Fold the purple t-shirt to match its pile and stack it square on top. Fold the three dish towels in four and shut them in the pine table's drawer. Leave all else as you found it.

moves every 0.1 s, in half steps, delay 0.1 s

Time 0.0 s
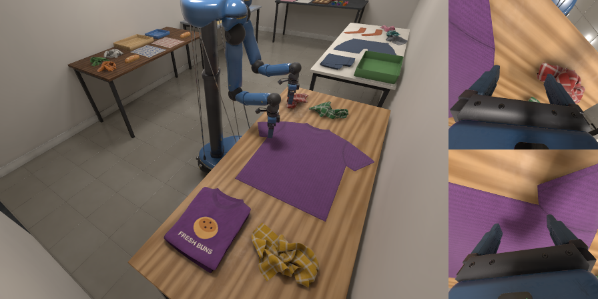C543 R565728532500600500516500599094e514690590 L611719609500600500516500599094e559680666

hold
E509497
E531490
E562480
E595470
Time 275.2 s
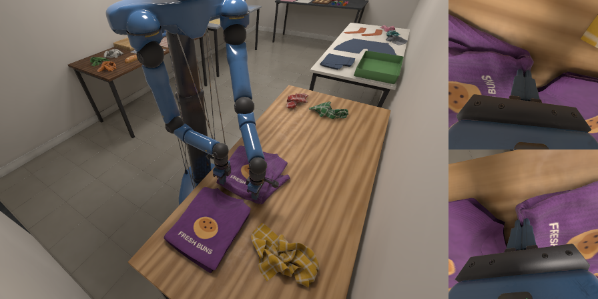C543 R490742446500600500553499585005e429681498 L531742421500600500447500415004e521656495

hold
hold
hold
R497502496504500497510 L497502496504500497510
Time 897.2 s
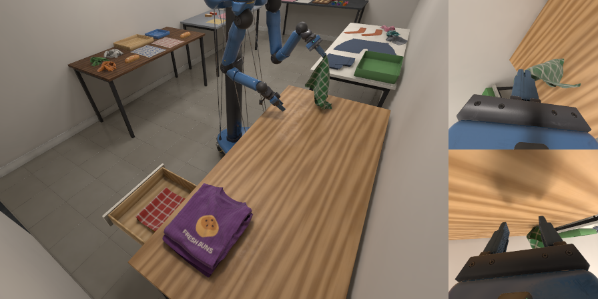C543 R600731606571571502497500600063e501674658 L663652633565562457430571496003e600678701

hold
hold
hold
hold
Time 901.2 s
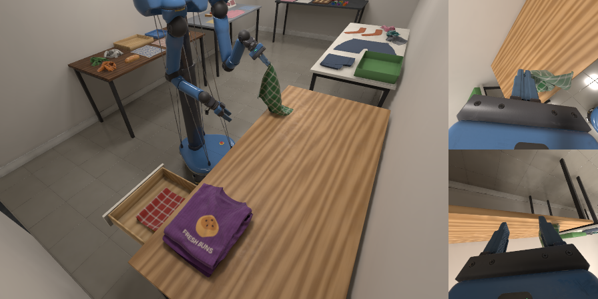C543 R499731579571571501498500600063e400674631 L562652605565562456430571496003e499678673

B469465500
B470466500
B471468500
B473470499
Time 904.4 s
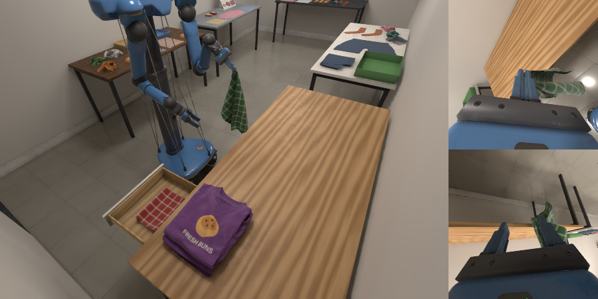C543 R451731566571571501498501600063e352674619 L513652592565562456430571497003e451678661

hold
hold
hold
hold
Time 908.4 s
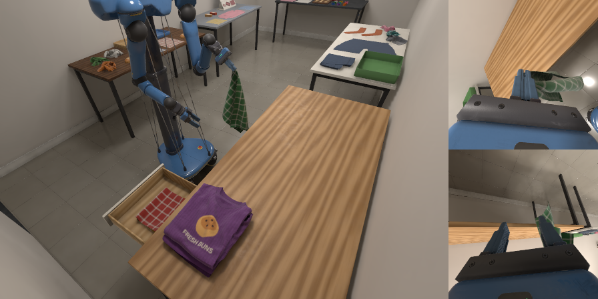C543 R451731566571571501498501600063e352674619 L513652592565562456430571497003e451678661

hold
hold
hold
hold
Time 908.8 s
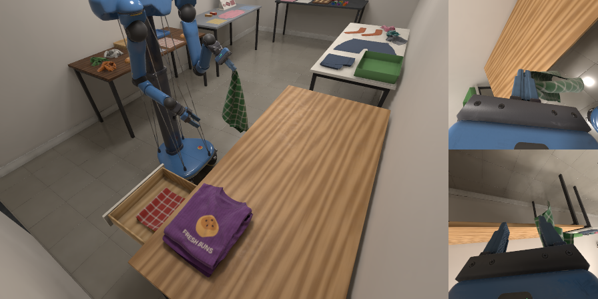C543 R451731566571571501498501600063e352674619 L513652592565562456430571497003e451678661

hold
hold
hold
hold
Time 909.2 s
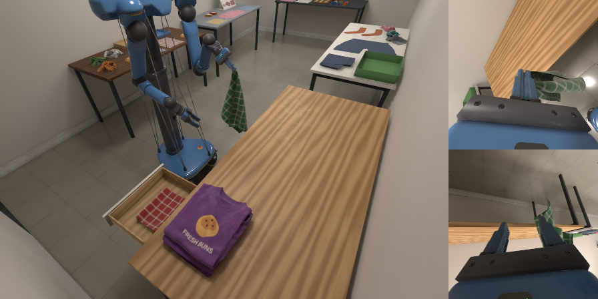C543 R451731566571571501498501600063e352674619 L513652592565562456430571497003e451678661

hold
hold
hold
hold
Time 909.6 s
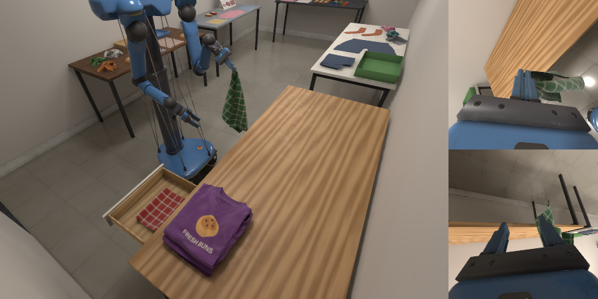C543 R451731566571571501498501600063e352674619 L513652592565562456430571497003e451678661

hold
hold
hold
hold
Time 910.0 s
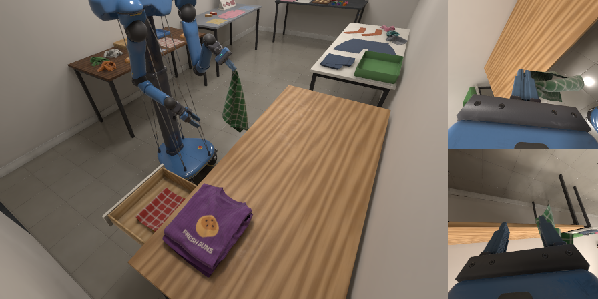C543 R451731566571571501498501600063e352674619 L513652592565562456430571497003e451678661

hold
hold
hold
hold
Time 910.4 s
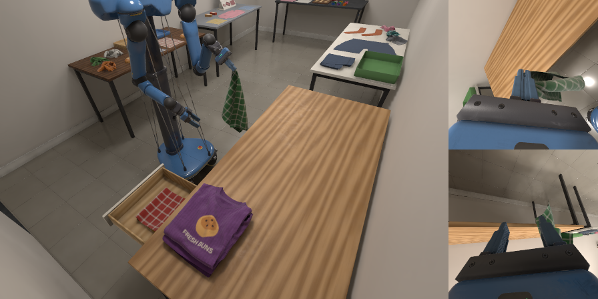C543 R451731566571571501498501600063e352674619 L513652592565562456430571497003e451678661

hold
hold
hold
hold
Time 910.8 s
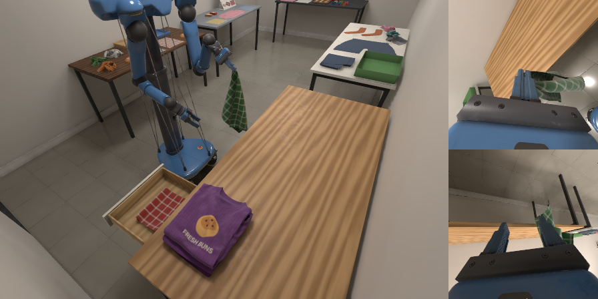C543 R451731566571571501498501600063e352674619 L513652592565562456430571497003e451678661

hold
hold
hold
hold
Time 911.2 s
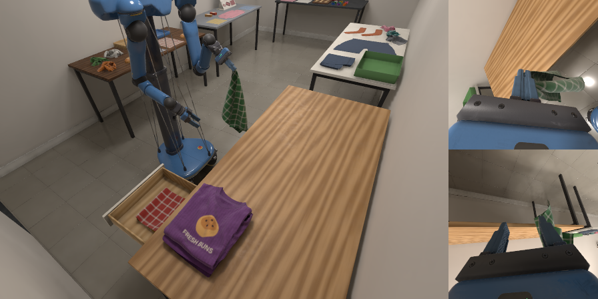C543 R451731566571571501498501600063e352674619 L513652592565562456430571497003e451678661

hold
hold
hold
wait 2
R505506504499498496500
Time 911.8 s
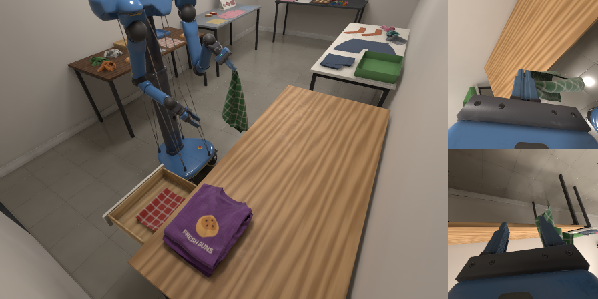C543 R451731566571571501498501600063e352674619 L513652592565562456430571497003e451678661

R508516509501496490500
R512524511503494486500
R518526512502492482496
R523526513502492482500
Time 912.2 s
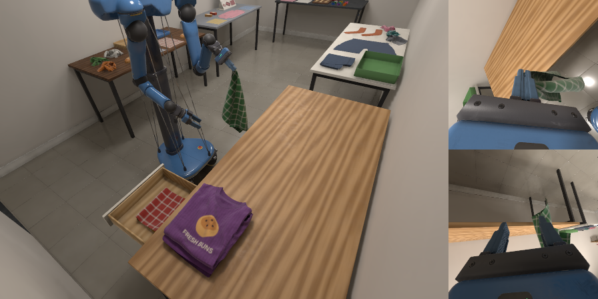C543 R454736568578563505493500600063e353675618 L513652592565562456430571497003e451678661

R524526515502492482494
R525526517502492482500
R525526517502492482496
R527522516502492482500
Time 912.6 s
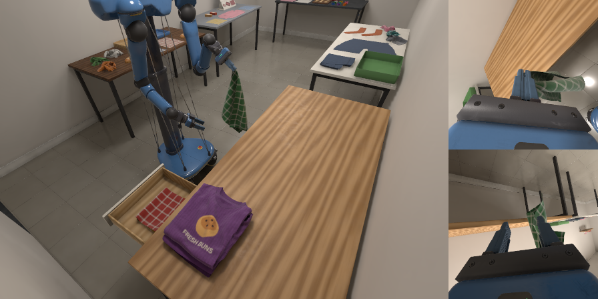C543 R460742572585551511487500599053e357677614 L513652592565562456430571497003e451678661

R530522516501492483500
R533522517502494484500
R534520516504494485495
R537520516503492483500
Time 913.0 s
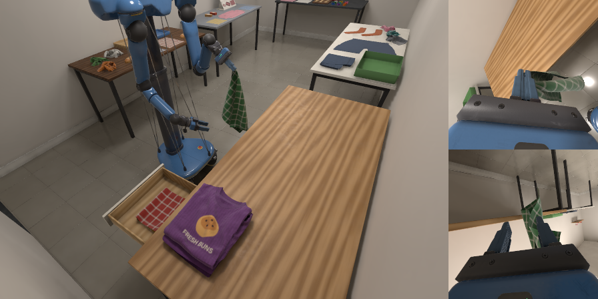C543 R466747575590541516483500599048e360679609 L513652592565562456430571497003e451678661

R543518517502492484497
R545518518503494486500
R543518517504494485500
R535512513502494489500
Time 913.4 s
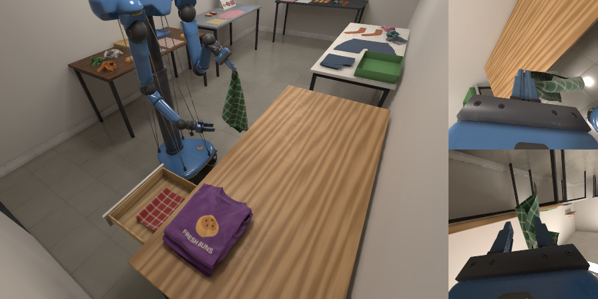C543 R477751579593528522477500597045e371682598 L513652592565562456430571497003e451678661

R524506508500496493500
R512504504
hold
hold
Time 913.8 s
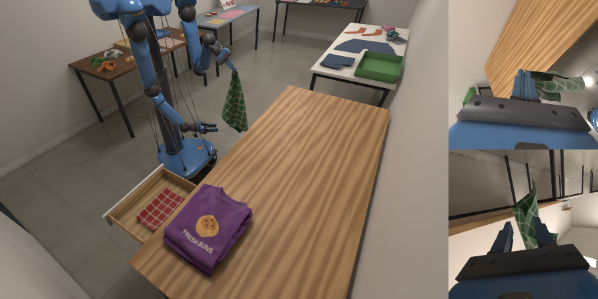C543 R480752580594525524475500597045e376682595 L514652592565562456430571497003e451678661

R498498501
hold
R500498500502500499500 L500498500
R502496499502498499500 L502494499
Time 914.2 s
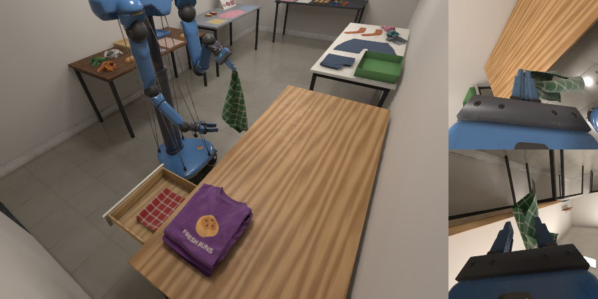C543 R480752580594525524475500597045e375682595 L513652592565562456430571497003e451678661

R502492496501496497497 L502488499499500498500
R504486492501496494500 L503480498498500497500
R504482492502494496500 L505476497498500497500
R504480492502494496500 L505474497498498497500
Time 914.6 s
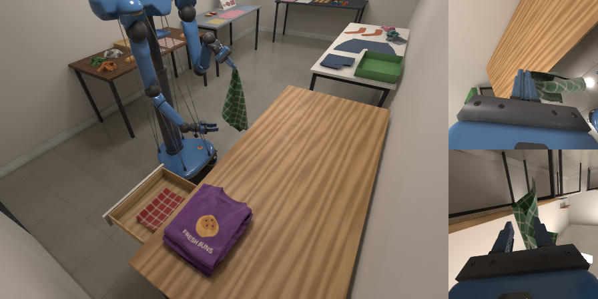C543 R481750579594522527473500596042e377682595 L514648592566561455431572496003e452678659

R506480491501494494500 L505474497498498497500
R506480491501494494500 L505474497498500497500
R505480489502494496500 L505474497498500497500
R504480492502494496497 L505474497498500497500
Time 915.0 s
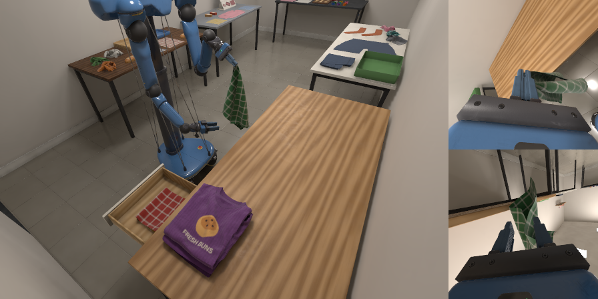C543 R482746577593518531468500595042e378682594 L515643591567559455432573495003e454676655

R504480492501494494500 L505474497498500497500
R504482492501494494500 L505474497498500497500
R506482491502494496500 L505474497498500497500
R506480491502494496500 L503476498498498497500
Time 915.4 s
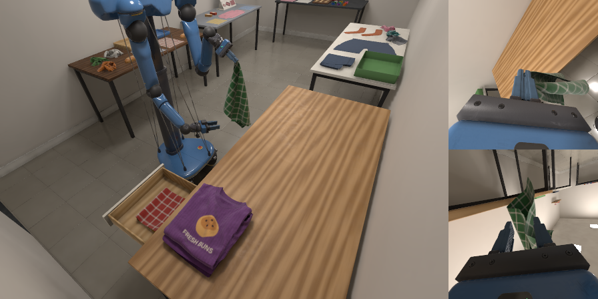C543 R483741575592514537463499593039e381682592 L517637590569556454434575493003e457674651

R506480491501494494500 L503474498498498497500
R504480492501494494500 L505474497498500497500
R503480491504494495500 L505474497498500497500
R505480489504494495500 L505474497498500497500
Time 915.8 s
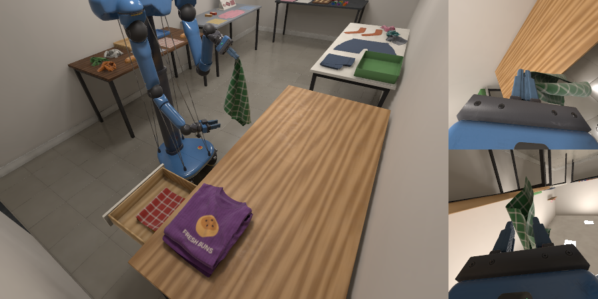C543 R484737573591510541459500591039e382682590 L518632590570554453436576492003e459672648

R504482492501494494497 L505476497498500497500
R504486495501494497500 L503482498498500497500
R502488496501496497500 L502488499
L500492500
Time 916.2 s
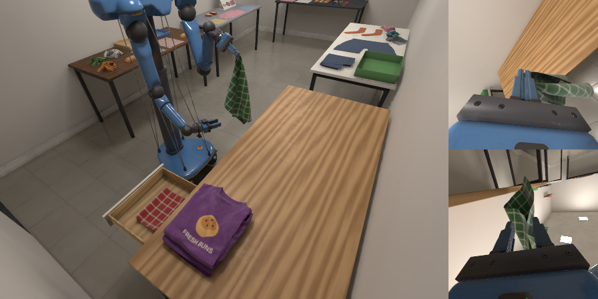C543 R485734571589507545455500589036e385682588 L519627589571552453438578491003e461670645

R500498500
L500498500
hold
hold
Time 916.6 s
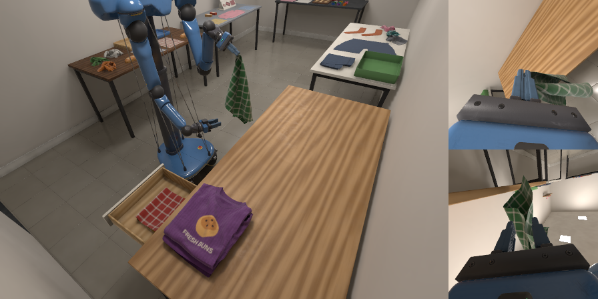C543 R485733571589506545455500589036e385682588 L519627589571552453438578491003e461670644

hold
hold
hold
R498500501 L498498501
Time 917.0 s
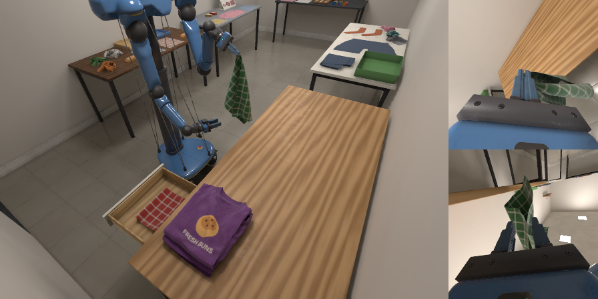C543 R485733571589506545455500589036e385682588 L519627589571552453438578491003e461670644

hold
hold
hold
hold
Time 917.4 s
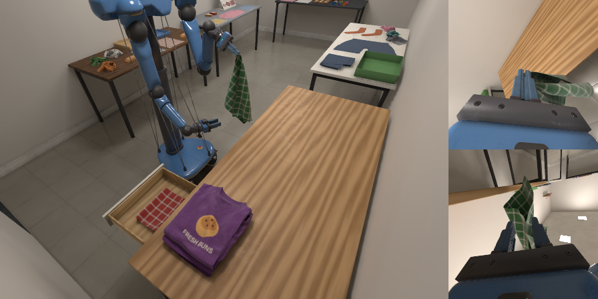C543 R485733571589506545455500589036e385682588 L519627589571552453438578491003e461670644

hold
L498500501
hold
hold
hold
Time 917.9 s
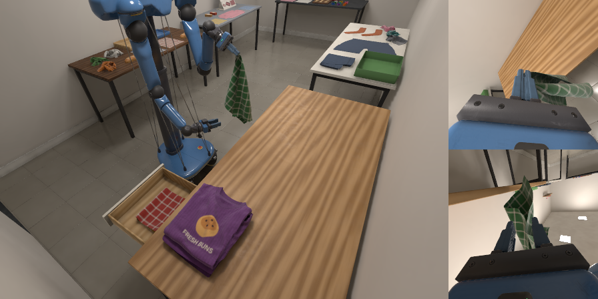C543 R485733571589506545455500589036e385682588 L518627589571552453438578491003e461670644

hold
hold
hold
hold
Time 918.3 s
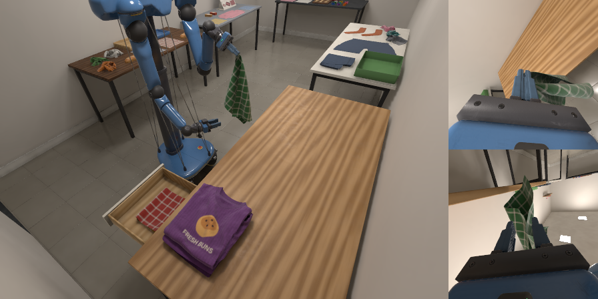C543 R485733571589506545455500589036e385682588 L518627589571552453438578491003e461670644

hold
hold
hold
hold
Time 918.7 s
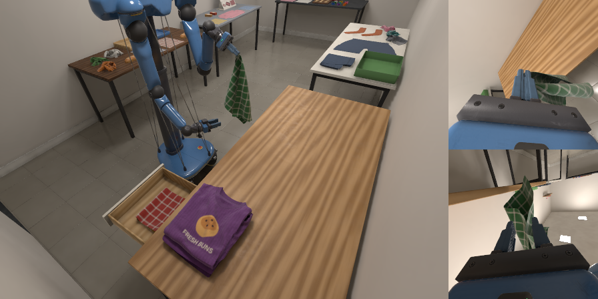C543 R485733571589506545455500589036e385682588 L518627589571552453438578491003e461670644

hold
hold
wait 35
R506500501
R511500502500500500497
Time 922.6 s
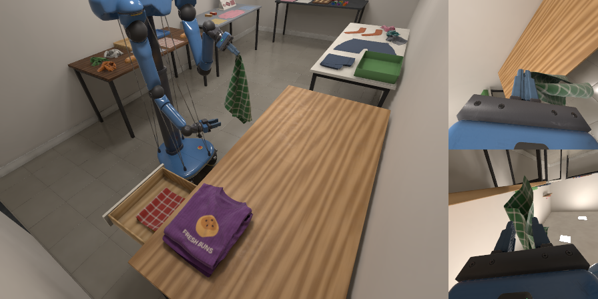C543 R486733571589506545455500589036e385682588 L518627589571552453438578491003e461670644

R517502503
R521502506
R522502507
R522502507500500500495
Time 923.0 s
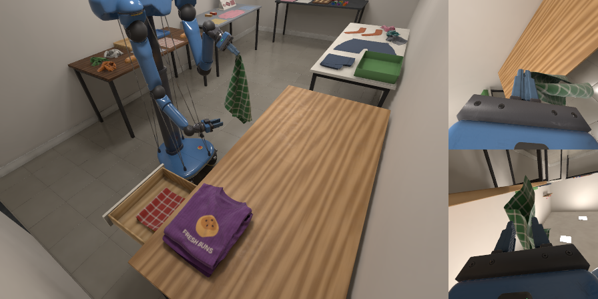C543 R489734572589506545455500589033e387681586 L518627589571552453438578491003e461670644

R523502509
R523500506
R522500507
R520502508499500503497
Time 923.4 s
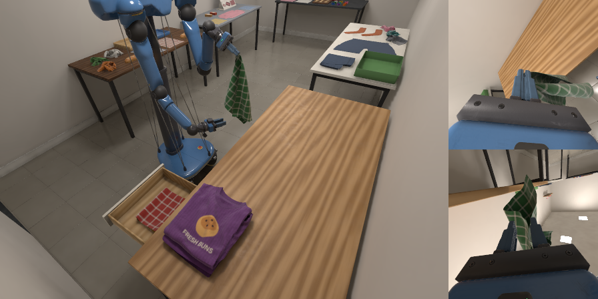C543 R494734574589506545455500589030e391681585 L518627589571552453438578491003e461670644

R523500509
R523500509500500500500
R520500508
R521500510
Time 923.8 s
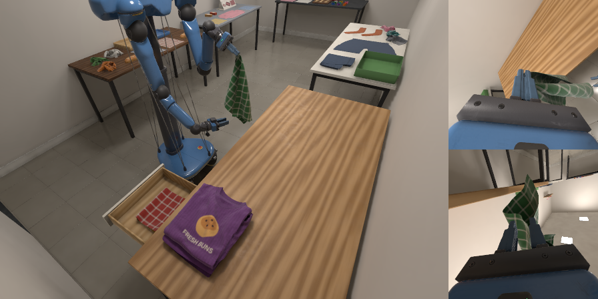C543 R499734576589507545455500589027e394680583 L518627589571552453438578491003e461670644

R521500510
R521498510
R521498510
R522498512
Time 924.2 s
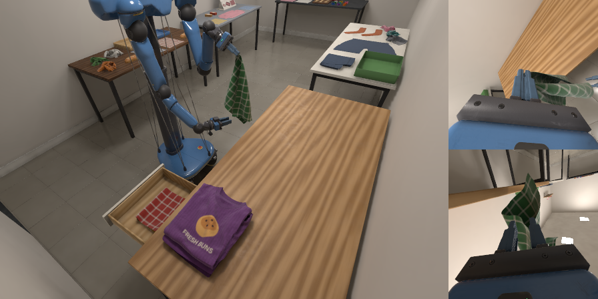C543 R504734578589507545455500589027e398679582 L518627589571552453438578491003e461670644

R519500511
R519500511500500500497
R519498511
R518496509
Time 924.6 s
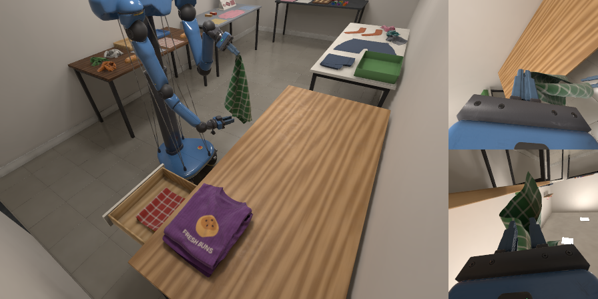C543 R509734581589507545455500589027e403678582 L518627589571552453438578491003e461670644

R513490506
R507482503
R501482502
R500486500
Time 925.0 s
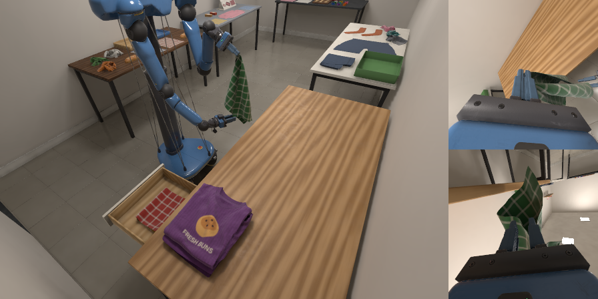C543 R511732582589507545455500589024e403678582 L518627589571552453438578491003e461670644

hold
R500498500
hold
hold
hold
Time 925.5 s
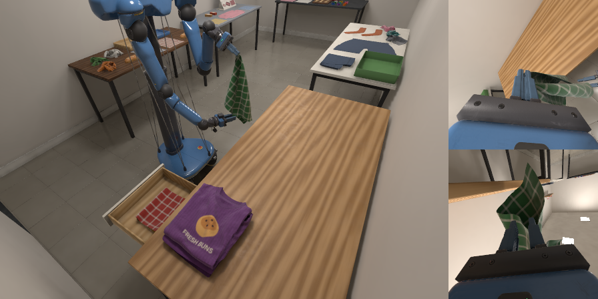C543 R512730582589507545455500589024e401679583 L518627589571552453438578491003e461670644

hold
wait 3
R500498500500500500488
hold
R498500501
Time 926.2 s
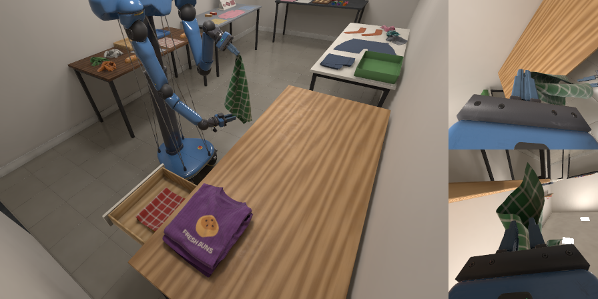C543 R512730582589507545455500589024e401679583 L518627589571552453438578491003e461670644

hold
hold
hold
R500500500500500500488
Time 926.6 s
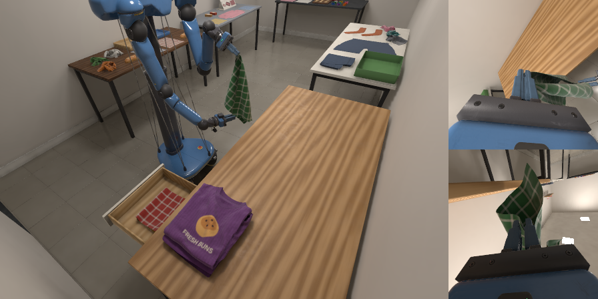C543 R511730582589507545455500589012e401679583 L518627589571552453438578491003e461670644

hold
R500498500
hold
hold
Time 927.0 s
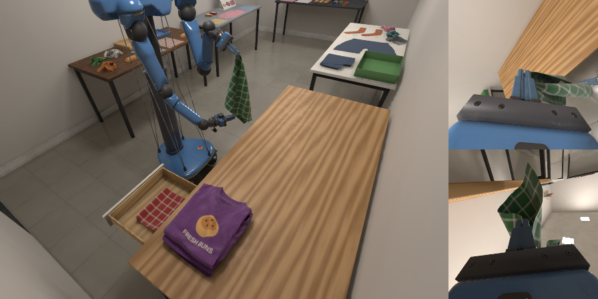C543 R511730582589507545455500589002e401679583 L518627589571552453438578491003e461670644

hold
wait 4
R492496488494500502500 L502500503505502497500
R485494474489502505500 L504502507511506495500
R477490462486502507500 L507504510514510493500
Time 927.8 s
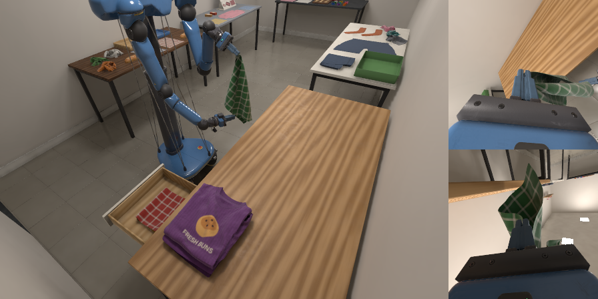C543 R510730580589509544455502589002e398679584 L519627589571552453439579494003e461670644

R472486454482502509500 L508504512518512491500
R471482452481502511500 L509506513521514491500
R472482454479502509500 L509506513521514491500
R472482454479504509500 L512508514521514491500
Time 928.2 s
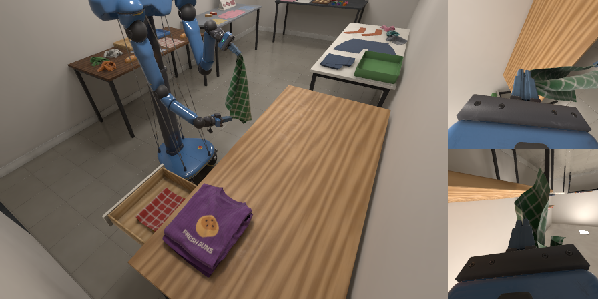C543 R505727571589520542456509589002e392681585 L520628591570554453443582509003e462670645

R473480456479504512500 L512510514521514491500
R476478456479502512500 L509510513521514491500
R475478459479502509500 L509510513521514491500
R476476461479502509500 L509510513521514491500
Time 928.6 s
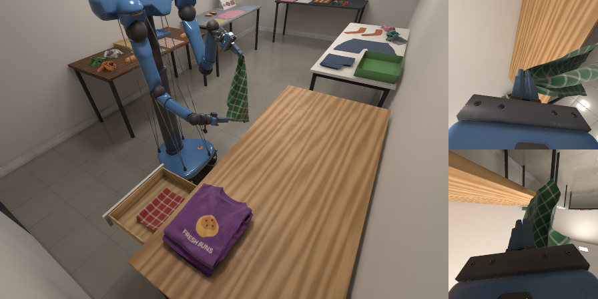C543 R499723561587534535457520588002e387682587 L523630594569556455451583528002e464670647

R476474461481502511500 L509512513521516491500
R477472462481502511500 L509514513519516492500
R478470464479502509500 L509514513519514492500
R480470466479502509500 L511514512519514489500
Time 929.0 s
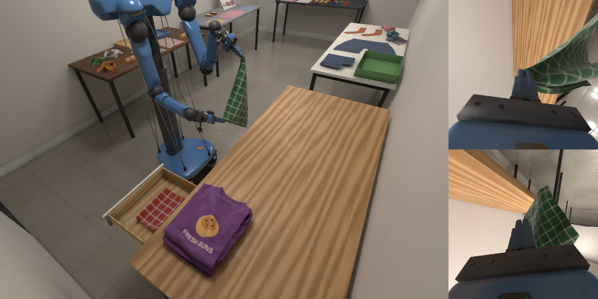C543 R493717552585546528456530585002e384682588 L525633597567559455461580546002e465671650

R481468467481502511500 L511514512519516489500
R482466469481502511500 L509514513519516492500
R483466468479502509500 L509514513519516492500
R485464469479502509500 L509516513519516492500
